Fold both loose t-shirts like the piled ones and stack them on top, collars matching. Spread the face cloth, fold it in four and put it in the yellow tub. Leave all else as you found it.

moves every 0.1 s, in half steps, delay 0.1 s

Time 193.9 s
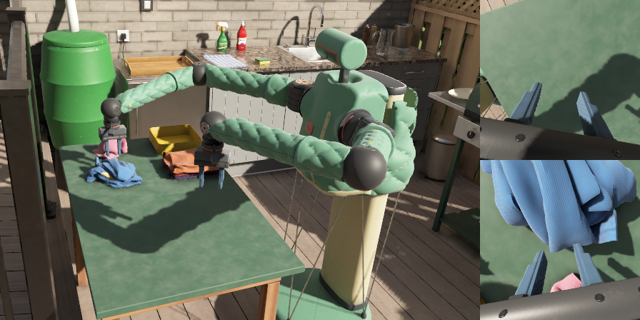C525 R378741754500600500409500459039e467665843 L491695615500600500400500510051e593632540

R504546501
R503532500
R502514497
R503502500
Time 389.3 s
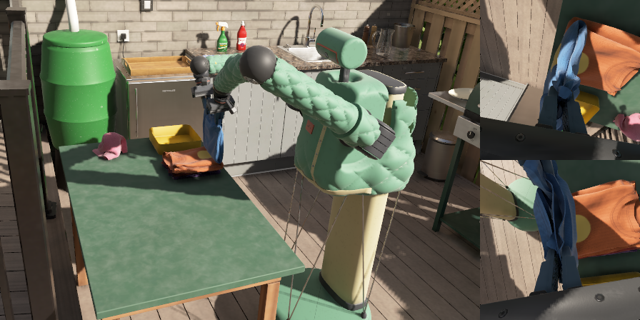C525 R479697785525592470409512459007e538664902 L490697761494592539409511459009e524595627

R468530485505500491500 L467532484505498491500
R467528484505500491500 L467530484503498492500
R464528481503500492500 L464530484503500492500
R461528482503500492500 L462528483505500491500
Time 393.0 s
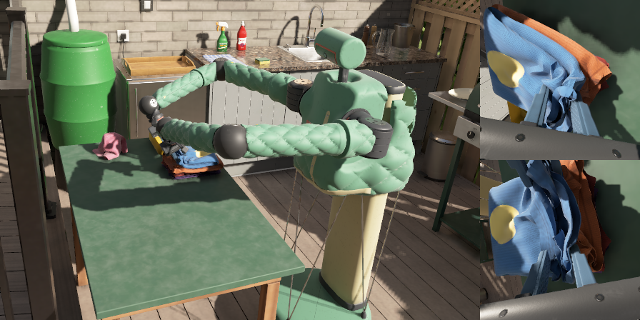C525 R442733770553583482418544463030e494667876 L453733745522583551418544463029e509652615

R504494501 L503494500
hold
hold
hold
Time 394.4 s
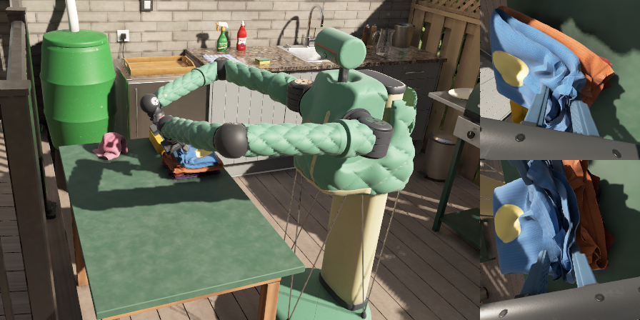C525 R443732770552583483418544463030e494666876 L454732745522583551418544463029e510651614

R456488478495500509500 L456488481494500511500
R449488475493500515500 L447490476493500515500
R444488474492500519500 L444488474492500519500
R446482475491500524500 L447484476491500521500e495478522
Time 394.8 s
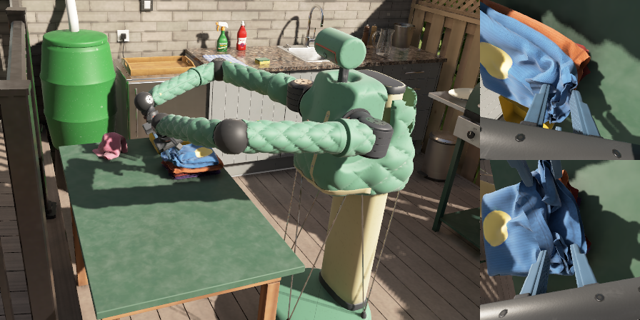C525 R433730766546586479415536462030e491666873 L444730741515587548415535462029e509648616

R453468478489500527500 L453468478489500524500e499458524
R465454483488500528500e497490498 L464452484488500528500
R486448492489500527500e510486510 L486446492489500527500
R506450499491500521500 L507448501490500523500
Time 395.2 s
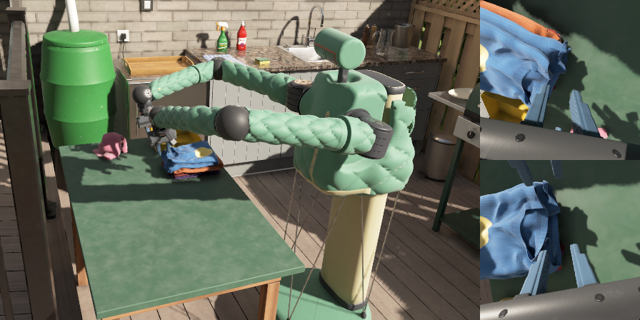C525 R424724762530591472410517459030e490665872 L435724737499591540410517460029e510637618

R518460506492500517500 L519460505492500517500
R518468506494500511500 L519470508496500512500
R513482503498500506500 L512484504498500506500
hold
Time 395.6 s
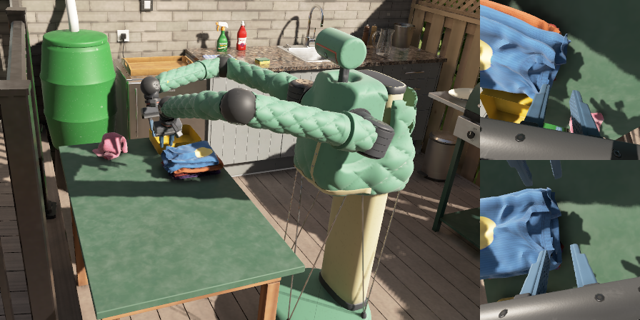C525 R427716763520592468409506459030e496663878 L438716739489593536409505459029e513625620

hold
hold
hold
hold
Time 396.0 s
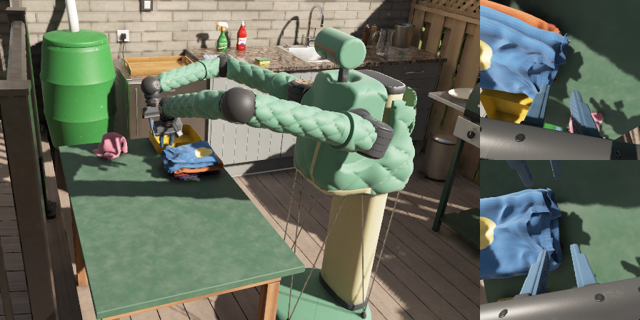C525 R427717763520593468409506459030e496663878 L438717738489593536409505459029e513624620

R504494501 L506494499
R504494501
hold
L503498500
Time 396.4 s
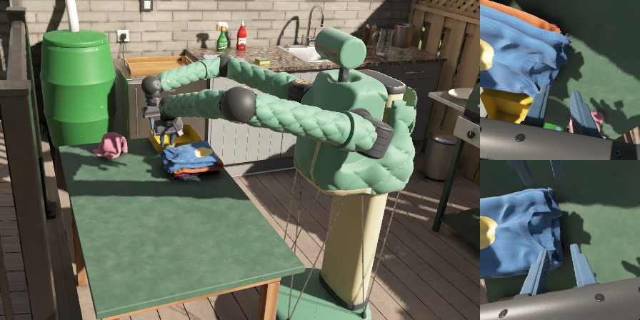C525 R427716763520593468409506459030e497663878 L438716738489593536409505459029e513623620

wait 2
R488490503502492504500 L512488482497502500500
R469486506503482505500 L522478459496506502500
R452480506504474508500 L531470435493510502500
R443480508507468511500 L535468423492510501500
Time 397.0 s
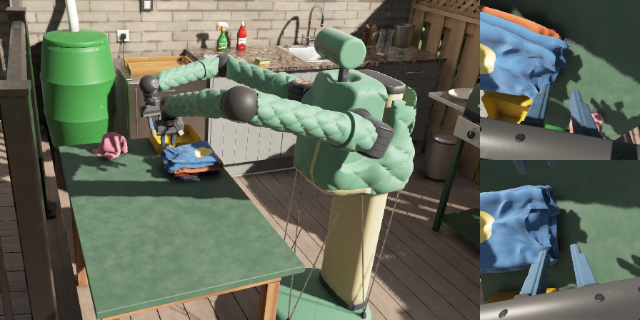C525 R424715764520593470412504454030e495663877 L440715735489593534408504461029e515622617

R437482512508466512500 L542466418490512500500
R440486514507466511500 L545468418490512500500e531484451
R443490514507466511500e458492456 L546472416490512500500e534484450
R443490514508466512500 L546476416490512500500e535490446
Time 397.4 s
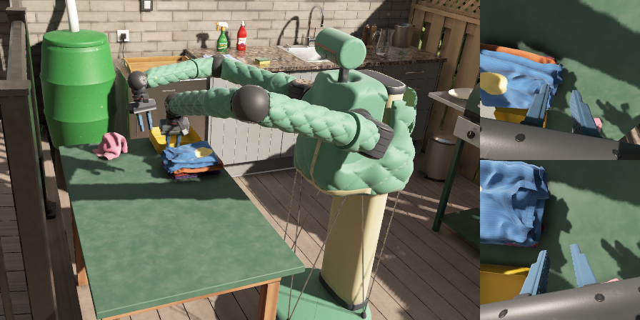C525 R411712766520596479425501434030e488662870 L448709719491595529405501468029e523616604

R444492512508466512500 L548482413490512500500e535494446
R446496513507466511500 L550486412490514500500e537496443
R445502515504466511500 L555490408491516498500e542500441
R445504515504468511500 L558490408491518498500
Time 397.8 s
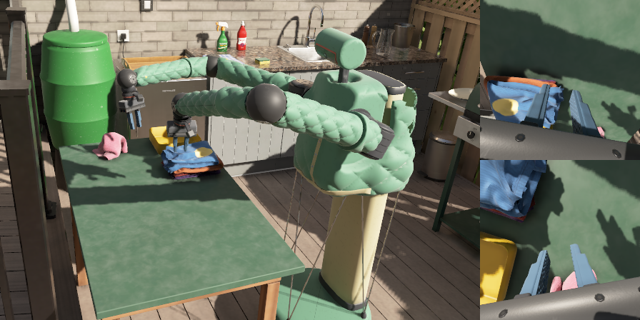C525 R399712769517598488443500418030e482660863 L458705701494597523403499477029e533611592

R446510516504470511500 L560492405491518498500
R448512517504470511500 L560492405491518498500
R448518517506470512500 L564492403491518498500e558504436
R450520514506470512500 L566492404490518500500e563498440
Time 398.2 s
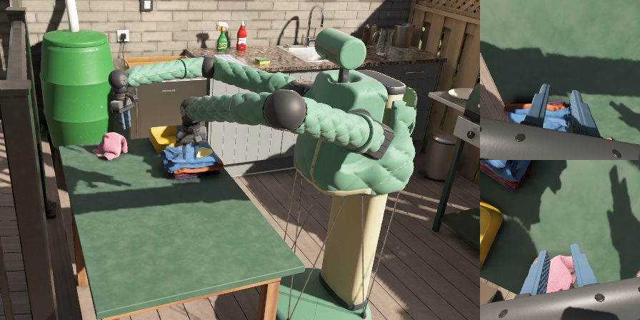C525 R387714772512599493463498407030e478660858 L469704682497598518401499489029e546610577

R455520515503470512500 L566492404492516501500e563504443
R458522515503468512500 L567496403491516498500e567508441
R460522512504468511500 L567496403491518498500e569512442
R464522507504470511500 L566496407491518498500e569514445
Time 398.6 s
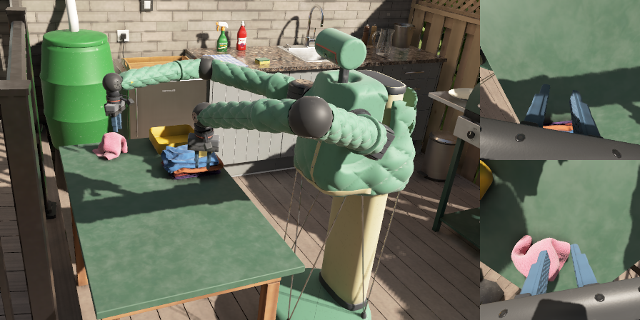C525 R377719775505600498484498401030e475661855 L483703663499599513400499501029e562609564

R468522508502474507500 L565500408493520499500e569518448
R474526507502478504500 L566502407492522501500e575518450
R477528507502480501500 L565506408492522501500e576524453
R478530505500480500500 L565512411492522501500e578526452
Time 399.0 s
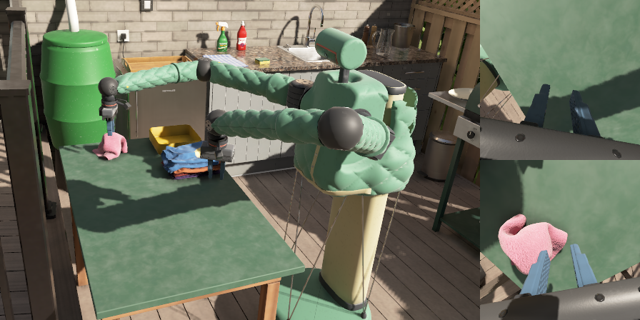C525 R370725777500600500503500400030e473662852 L496703644500600507401499516029e580612552

R482530504499482502500 L561516416492522501500e571530459
R486526502499484502500 L554514425493520502500e564526467
R492522501502486501500 L544512441494516501500
R494514498502490501500 L534508460496510499500
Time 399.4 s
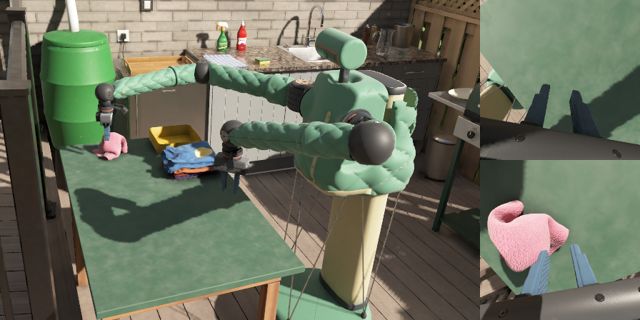C525 R365731778500600499516499401030e471665849 L508707627500600502405499531029e599617543

R497506500 L519504476
hold
hold
hold
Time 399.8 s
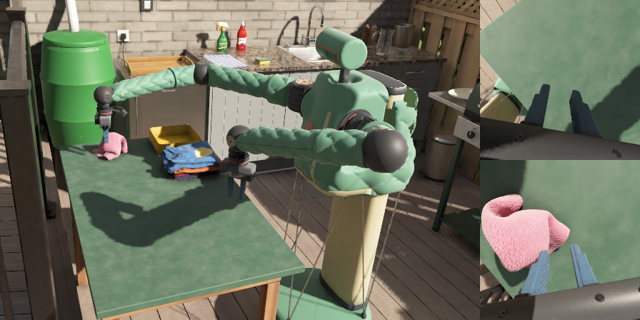C525 R364734778500600500521500402030e470666848 L512708621500600500406500535029e604619541

hold
hold
L504500498
R502496497 L501500498
L501500498
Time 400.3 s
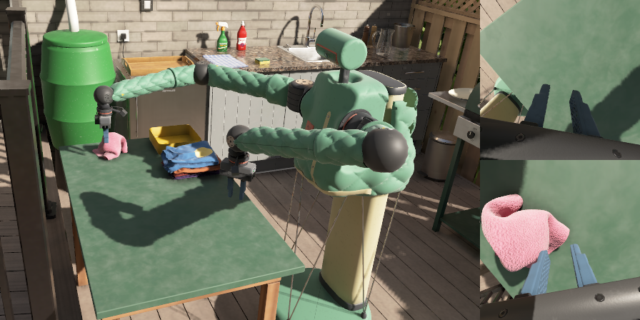C525 R364734777499600500521500402030e470666848 L513708621500600500406500535029e605619541

hold
hold
R503494500
R498492512500502500500
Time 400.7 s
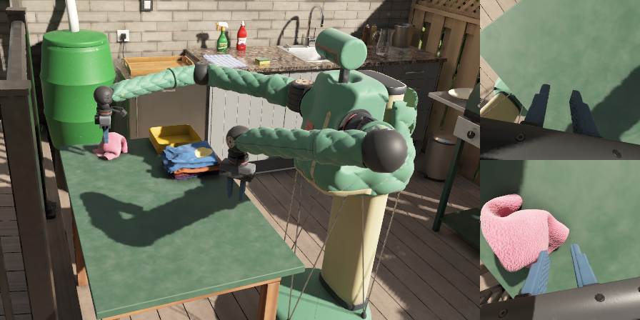C525 R364734777500600500521500402030e470666848 L512708621500600500406500535029e604619541

R492488529500506500500
R482486552500512500500
R475484570500516500500
R471488582500518500500
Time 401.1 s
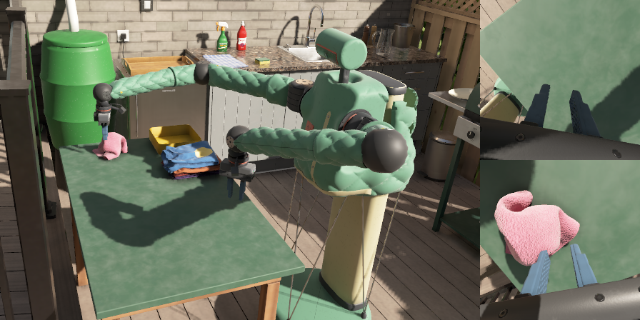C525 R361732785500600500515500401030e471666849 L512708621500600500406500535029e604619541

R470492583500518500500
R469498585500518500497
R469504585500518500500
R472516577500518500500e483508476
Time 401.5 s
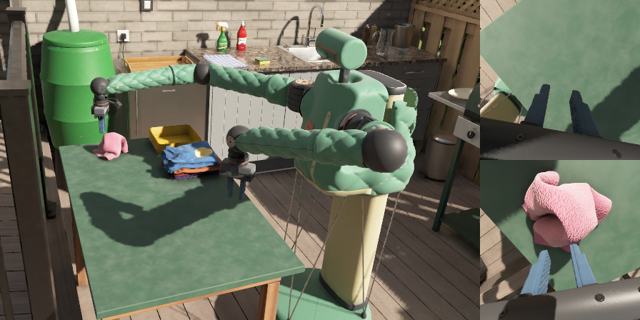C525 R354732802500600499502499400027e472666850 L512708621500600500406500535029e604619541

R478526564502516501500 Le488502503
R485528544502512501500
R492528527502508501500
R498526516500506500500
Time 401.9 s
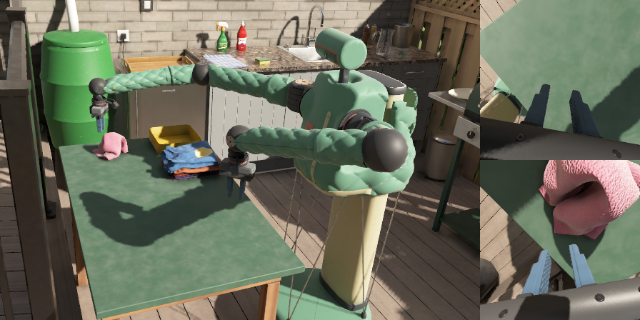C525 R349738814501600500492500400027e471666849 L512708621500600500406500535029e605619541

R499510507
hold
hold
hold
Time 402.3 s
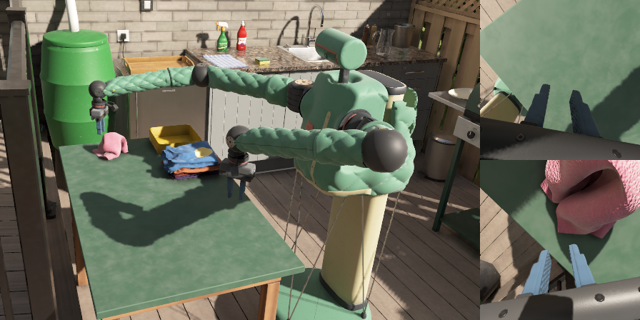C525 R348741816501600499490500400027e471668848 L512708621500600500406500535029e605619541

R516516500502500501500
R524538499
R524552496
R516550490
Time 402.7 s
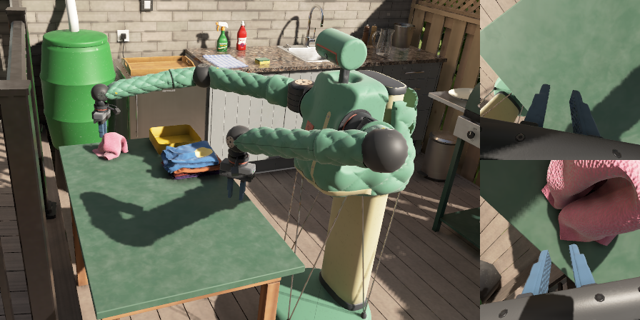C525 R351746816500600500490500400027e472669850 L512708621500600500406500535029e604619541

R510544485
R505536481
R504518485
hold
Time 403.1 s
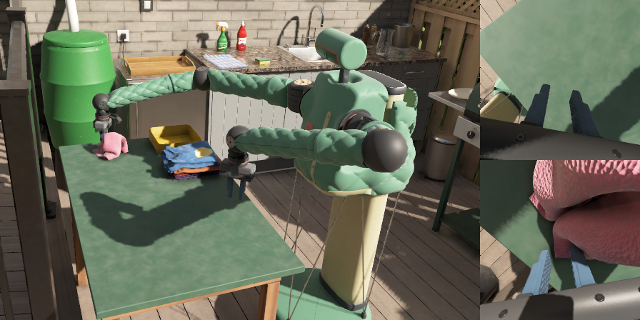C525 R352756813500600500490500400027e472673850 L512708621500600500406500535029e605619541

hold
hold
hold
R501498498
R501500498
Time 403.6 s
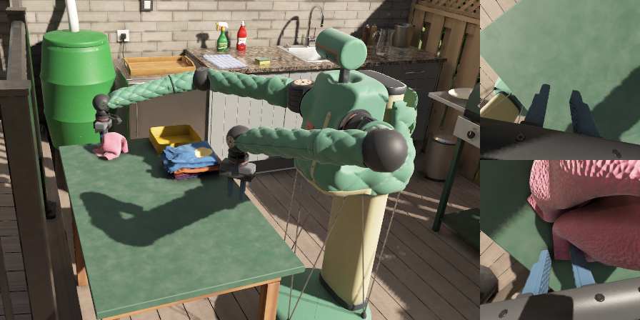C525 R353756813500600500490500400027e472674850 L512708621500600500406500535029e604619541

R503502500
R503502500
R503502500
R503502500
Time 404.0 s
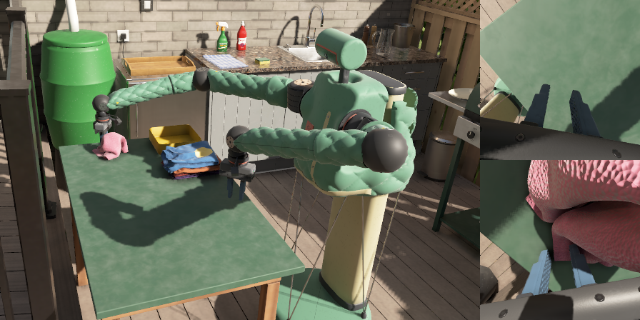C525 R352757812500600500490500400027e472674849 L512708621500600500406500535029e604619541

R504502498502502501495
R502502497
R502500494500500500490
R502502494
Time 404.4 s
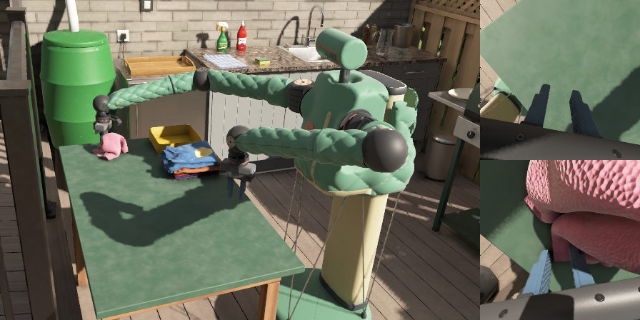C525 R352757812499600500489500401022e472674849 L512708621500600500406500535029e604619541

R502502494500500500494
R503500492
R503502492502500501497
R503502492
